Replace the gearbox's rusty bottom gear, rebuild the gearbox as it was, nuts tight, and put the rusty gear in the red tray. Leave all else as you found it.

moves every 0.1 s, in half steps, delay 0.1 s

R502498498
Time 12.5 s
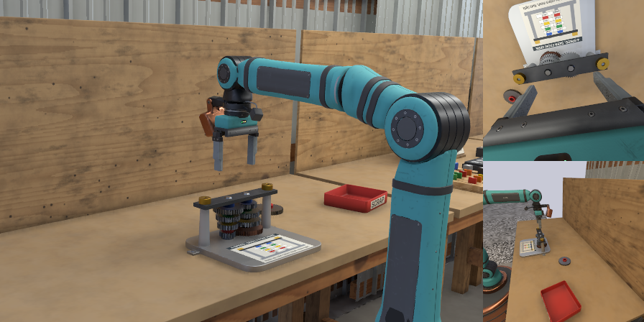C511 R495579635500600500433500426110

R497498494500514500500
R492498489500536500500
R485498482500568500500
R479500477500594500500
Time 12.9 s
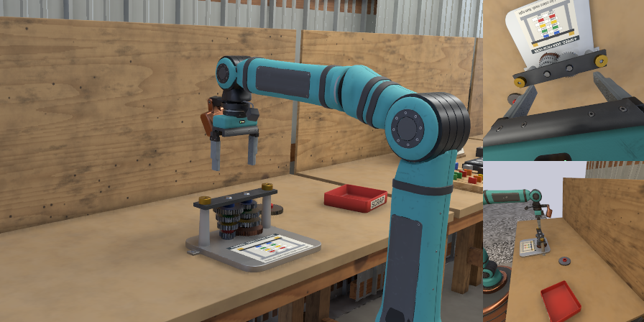C511 R495579634500600500427500432110

R474500473500610500500
R472500471500616500500
R474498469500618500460
R474498469500620500460
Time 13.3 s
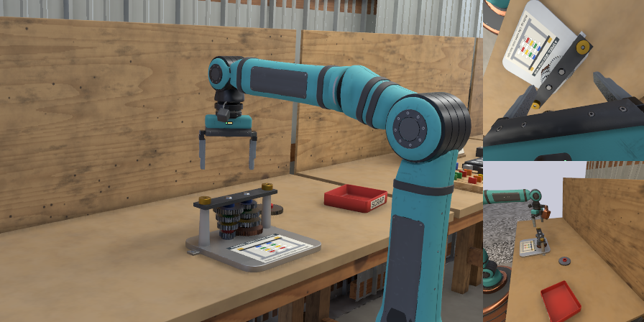C511 R490579629500600500400500498108

R474498469500620500460
R472500471500620500466
R472502471500618500500
R474504471500618500500
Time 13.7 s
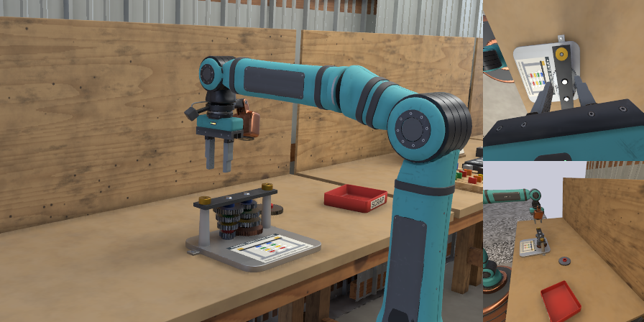C511 R485579625500600500420500560042

R474506471500618500500
R476512473500620500500
R476518475500622500500
R483522480500612500500
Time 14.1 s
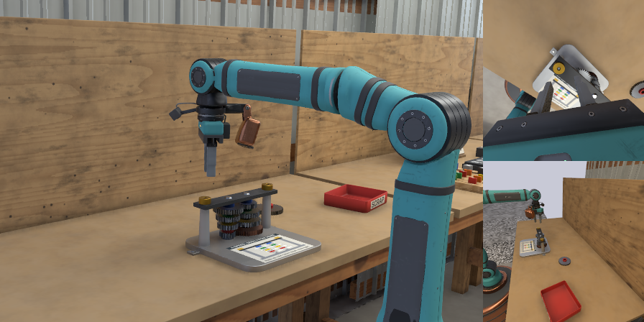C511 R480581620500600500483500598042

R490522485500594502500
R497516492500564502500
hold
R502502500498510500500
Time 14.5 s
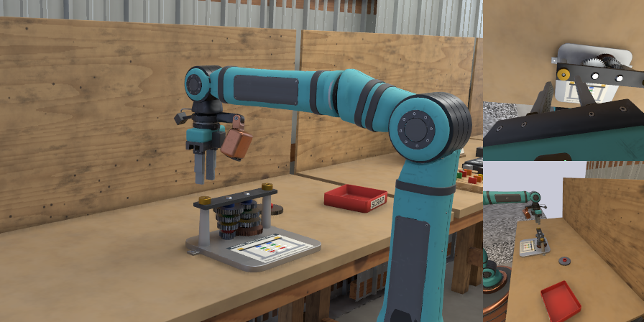C511 R477585617500600501545499589042

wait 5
R502498498
hold
hold
R502510498
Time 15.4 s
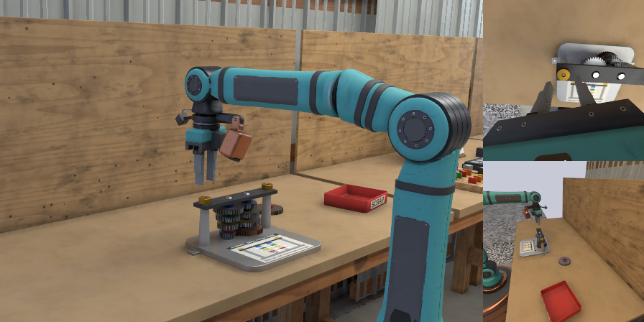C511 R478585617500600500547500588042

R502526498
R502544498
R502550498
R504546497
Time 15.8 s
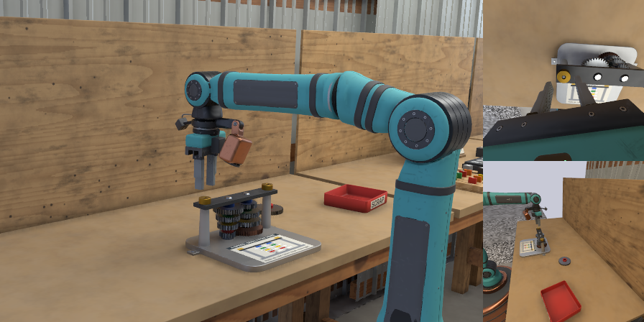C511 R478589617500600500547500588042

R504534499
R502520500
R500512500
hold
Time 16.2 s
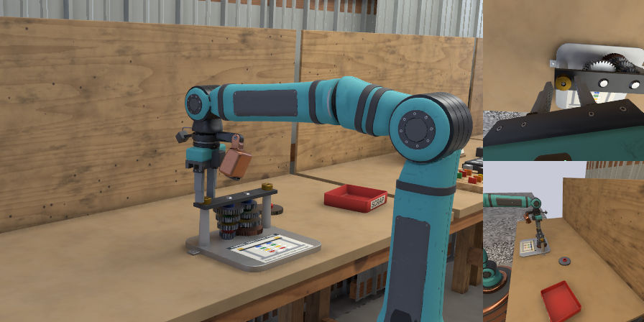C511 R478596617500600500547500588042

R502502498
hold
R502498498502500500460
R502498500502500500460
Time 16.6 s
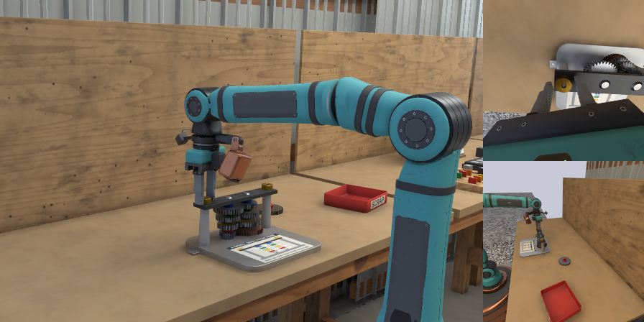C511 R478597617500600500547500588042

R502498498500500500471
hold
R502498498500476500500
R502498498500432500500
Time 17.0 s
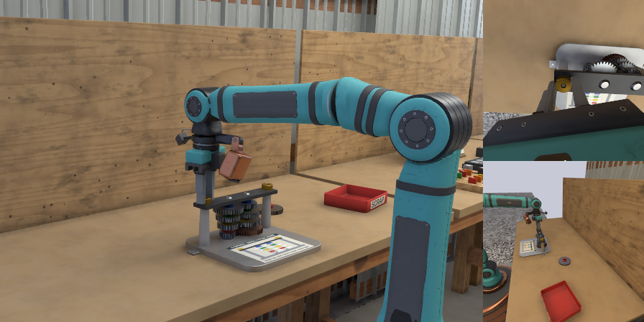C511 R478597617500600500547500588028

R502498498500390500500
R502498498500370500500
R502498498500366500500
R502498498500368500500
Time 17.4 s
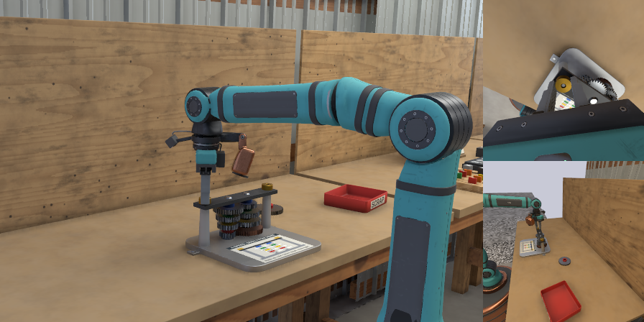C511 R478597617500600500493500600028

R502498498500368500500
R502498498500366500500
R502498498500366500500
R501498496500366500500
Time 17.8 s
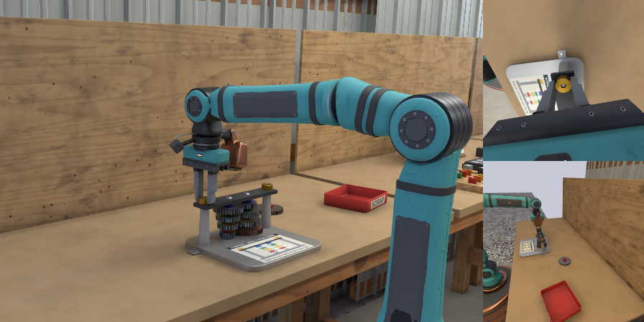C511 R478597617500600500415500553028

R501498496500368500500
R501498496500366500500
R501498496500366500500
R502498498500366500500
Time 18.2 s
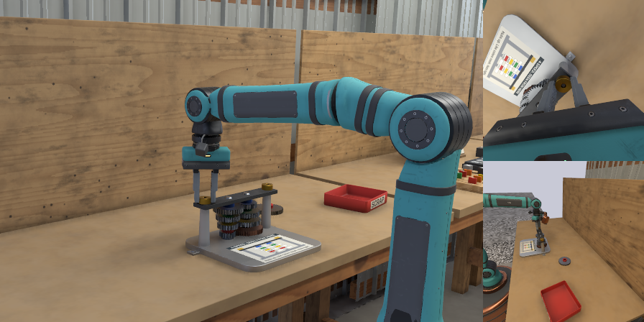C511 R478597617500600500404500473028

R504498497500368500500
R504498497500368500500
R504498497500366500500
R504498497502366500500
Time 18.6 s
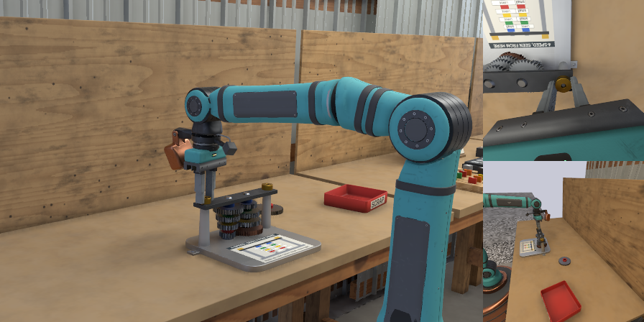C511 R477597617500600500455500411028

R504498497502366500500
R504498497502366500500
R504498497500366498500
R504498497500368498500
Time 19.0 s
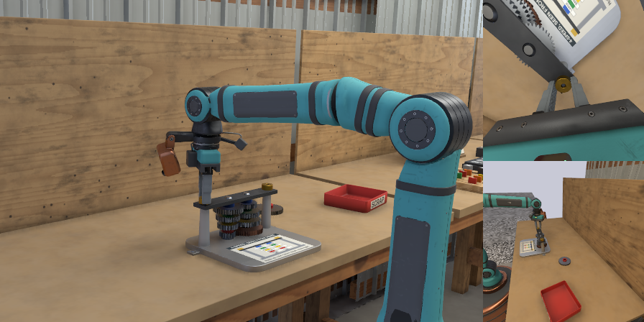C511 R477597617500600500536500407028

R504498497500368500500
R504498497500366500500
R504498497500366500500
R502498498500366500500
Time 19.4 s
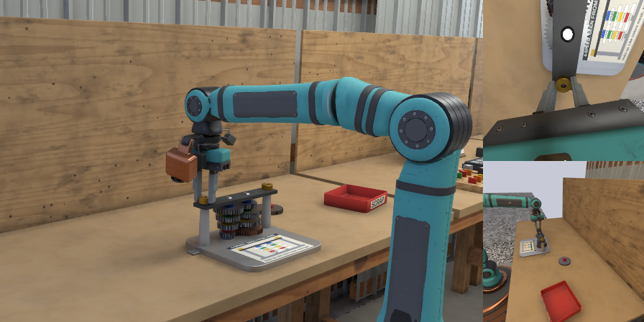C511 R478597617500600500593500464028

R502498498500368500500
R502498498500366500500
R502498498502392500500
R502498498502436500500
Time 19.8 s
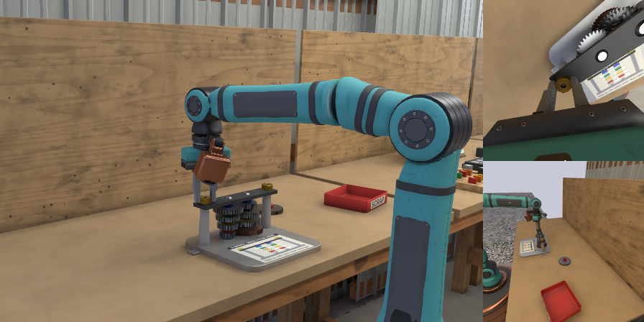C511 R478597617500600500593500536028

hold
hold
hold
R502498498500502500510
hold
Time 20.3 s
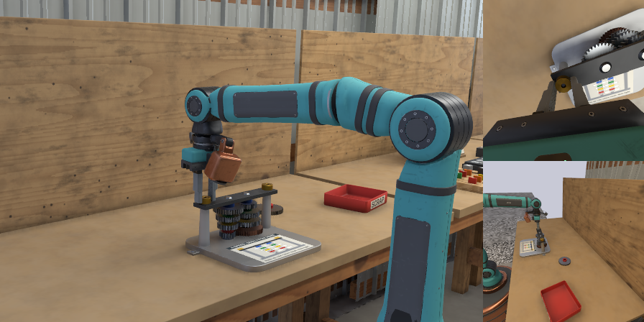C511 R478597617500600500579500561028

hold
hold
R502498500500508500500
R502498500500546500500
